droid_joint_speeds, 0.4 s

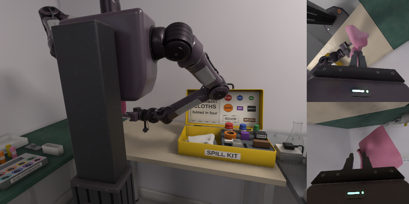R joints 48 32 -109 100 26 6 47, 383 142 160, 31 95 -8, -95 31 1, 27. L joints 145 43 -120 130 -73 36 119, 362 162 379, 0 0 -100, 80 60 0, 4. Torso joints 820. Base. Camera -511 -298 450, 94 27 -22, 27 -96 -5

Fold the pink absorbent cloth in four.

[0.00, 0.00, 0.00, 0.00, 0.00, 0.00, 0.00, 0.76, 0.00, 0.00, 0.00, 0.00, 0.00, 0.00, 0.00, 1.00, 0.000, 0.000, 0.000, 0.000]
